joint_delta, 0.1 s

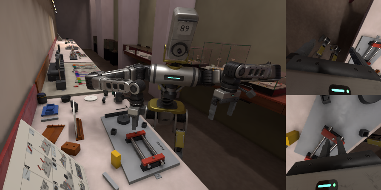R joints 82 52 -78 120 -92 98 165, 377 -190 916, 0 0 -100, -99 15 0, 22. L joints 120 51 -101 113 -68 94 -89, 381 199 1031, 0 0 -100, 50 -87 0, 110. Torso joints 358. Base. Camera 1021 -115 1354, -92 -7 -38, -10 99 7

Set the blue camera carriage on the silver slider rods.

R529563529517546542490500 L500500500500500500501500 B500500500
